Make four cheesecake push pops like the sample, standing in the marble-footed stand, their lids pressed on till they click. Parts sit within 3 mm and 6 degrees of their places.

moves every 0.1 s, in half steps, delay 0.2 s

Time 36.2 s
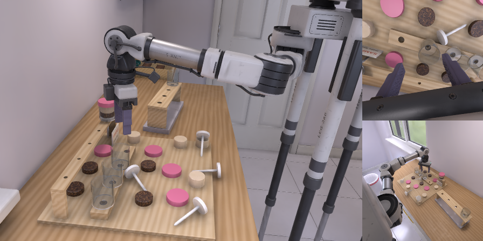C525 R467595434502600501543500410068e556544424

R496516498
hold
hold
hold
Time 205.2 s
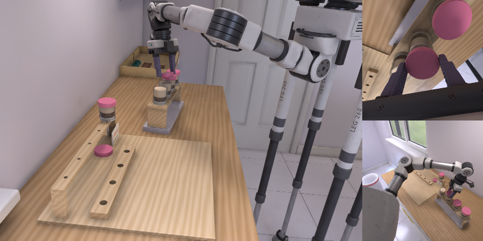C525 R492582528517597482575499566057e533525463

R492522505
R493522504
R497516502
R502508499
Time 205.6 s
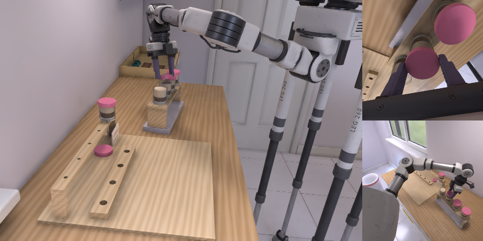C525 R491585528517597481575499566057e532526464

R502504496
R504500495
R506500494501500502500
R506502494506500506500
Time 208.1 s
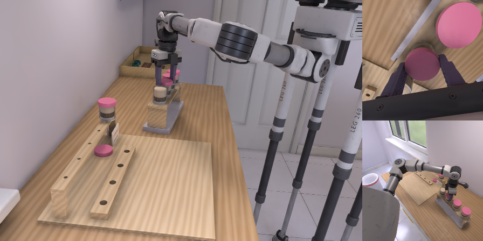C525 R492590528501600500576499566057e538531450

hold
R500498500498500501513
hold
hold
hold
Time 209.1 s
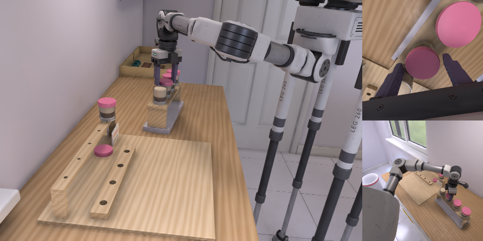C525 R492590528500600500576500566070e538530450

R487458477502490499504
R471452452502472499500
R456452426502452499500
R449460414504438499500
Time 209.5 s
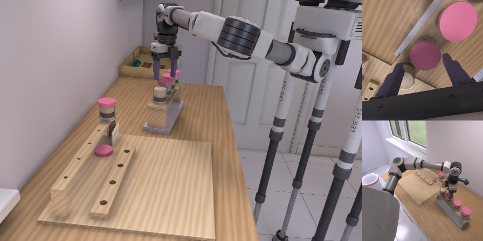C525 R490583525500600500573500568070e539528449

R446470411504430499500
R447480412503426498500
R451486418502426496500
R454494423504426495500
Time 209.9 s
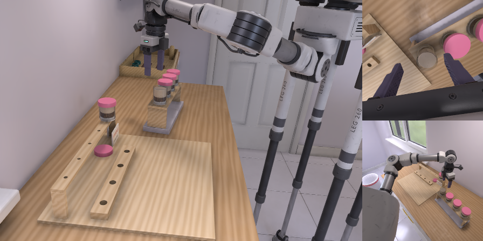C525 R480574508501600503539497592074e545524444

R453498425505426497500
R453504425502426496500
R455508424502426496500
R456516426504428495500
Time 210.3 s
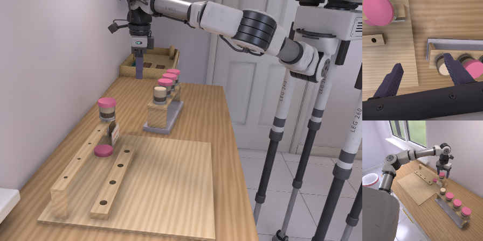C525 R470572491502600506484494599074e547523442

R456524426503428493500
R456534429503426493500
R456544429503426493500
R457562430503428493500
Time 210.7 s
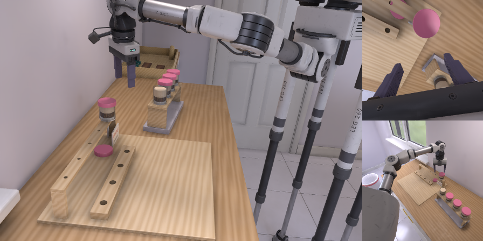C525 R460576475502600509435494576074e545525443

R458578436502430492500
R467600450502436492500
R477612465503448493500
R488606482501472497500
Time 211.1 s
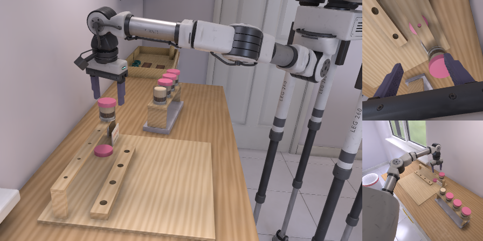C525 R451588461503599512405499532074e540533446

R496588493500490500500
R498560501
R500536500
R500516500
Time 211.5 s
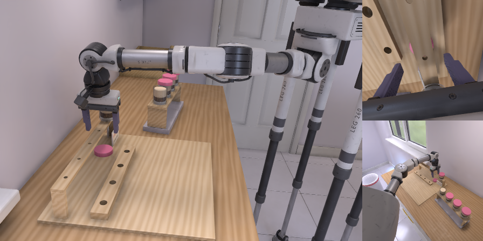C525 R448610456503599514400502508074e537544447

hold
hold
hold
R501526502
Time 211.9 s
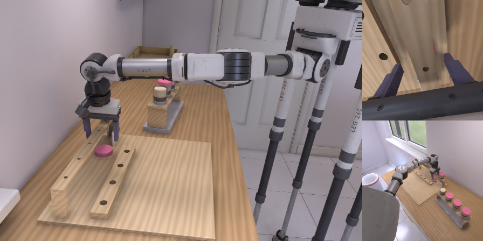C525 R448615456502599514400501508074e537547446

R502550503498500501500
R501554502
R500538500
R500522500
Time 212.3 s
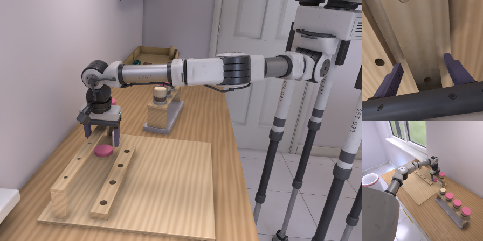C525 R449621457502599513400501508074e537549446

hold
hold
R500500500500500500477
hold
hold
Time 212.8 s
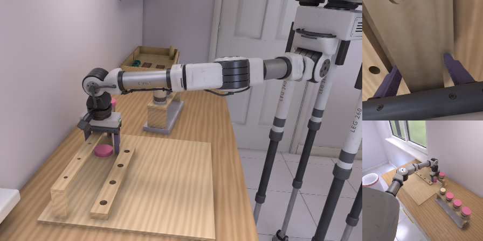C525 R449625457502599513400501508074e537552446

hold
hold
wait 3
R498498487
R498496475
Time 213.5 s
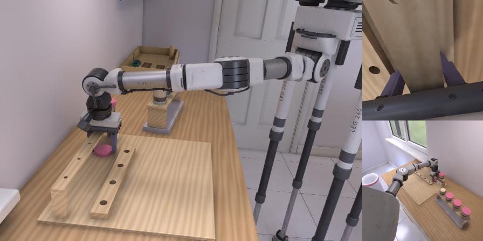C525 R449625457502599513400501508057e537552446

R499498469
R500502474
R499502484
R498502494
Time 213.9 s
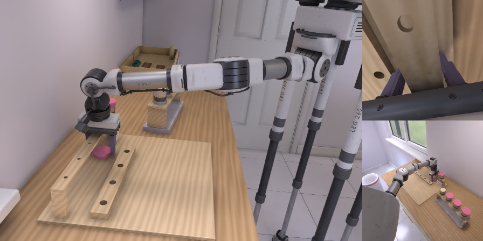C525 R448625452502599513400501508057e537552446

hold
hold
R500500500500500500517
hold
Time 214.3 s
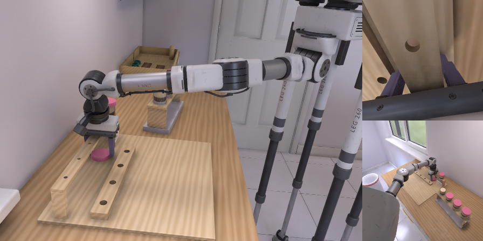C525 R448625450502599513400501508057e537553447

hold
hold
hold
hold
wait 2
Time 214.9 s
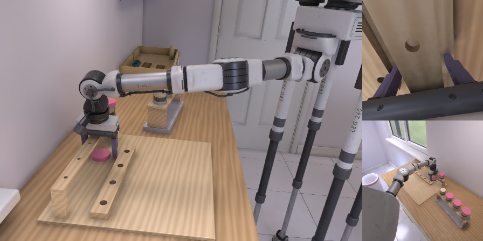C525 R448625450502599513400501508074e537553447

R500484500
R500466500
R500438500
R500420500
R500422500501502502500
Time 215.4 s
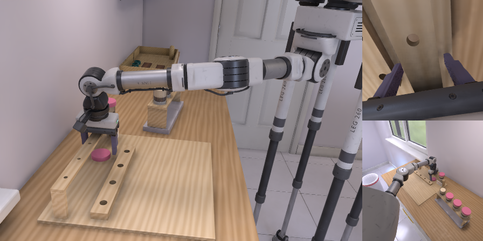C525 R448622450502599513400501508074e537551446

R503440501501508504500
R506462498499522513500
R513476498495536522500
R519486497492548532500
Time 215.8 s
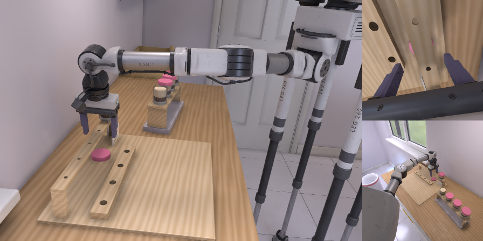C525 R448607450501599513401499510074e538543445

R524494496489558538500
R524502496484562541500
R522506497481562541500
R519508500476562540500
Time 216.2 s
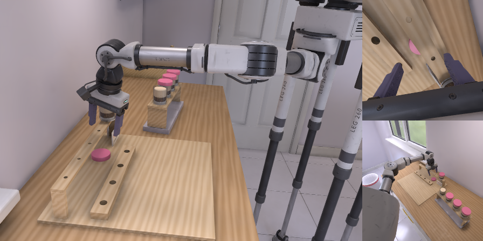C525 R452603450483598511412480543074e551539432

R518512498473560539500
R516514499469558540500
R515516497465556537500
R513520498462552537500
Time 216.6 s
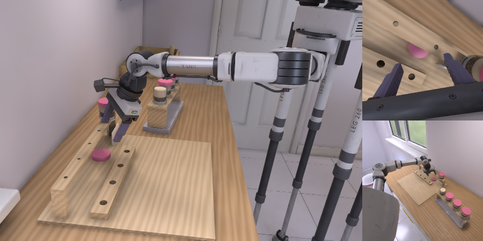C525 R456605449459591508449469580074e567539420

R511522498463548534500
R504524499466540529500
R497524499470530524500
R491522501481518515500
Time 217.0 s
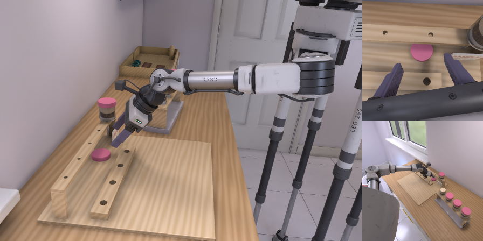C525 R459609449438578506491485599074e578542415

R490520499492508505500
R493510500
R497504499
hold
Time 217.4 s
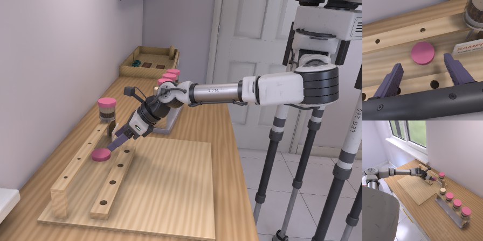C525 R458613450430571506508500600074e580546414

hold
R483518499
R465534501
R459540503
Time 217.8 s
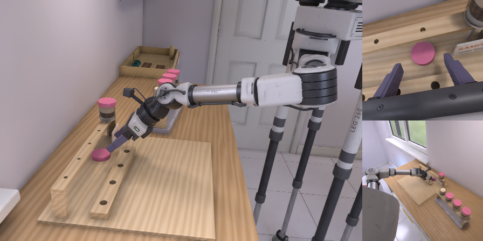C525 R457614449430571505508500600074e579546414

R465534501501498502500
R472528501
R478522500
R487514499
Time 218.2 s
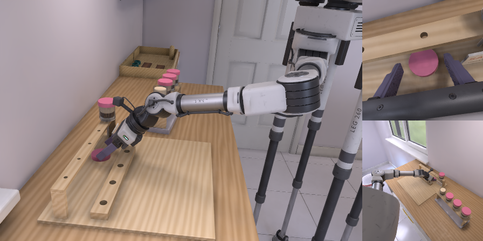C525 R448623450430571505507500600074e571554417

R496504501
hold
R500498500500500500471
hold
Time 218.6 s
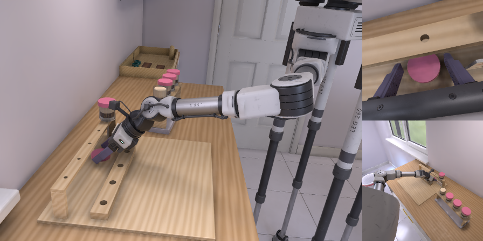C525 R447624450430571505507500600074e570555418

hold
hold
hold
hold
